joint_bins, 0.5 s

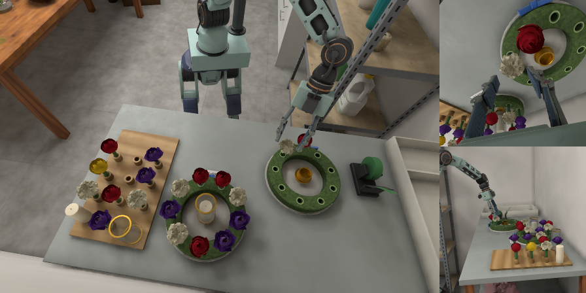R joints -13 33 19 90 -35 55 84, 586 176 140, 27 -21 -94, 60 80 0, 62. Torso joints 341. Base. Camera 930 -136 716, -52 12 -85, 16 99 4

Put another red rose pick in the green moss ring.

160 101 138 149 136 124 98 115 129 128 128 128
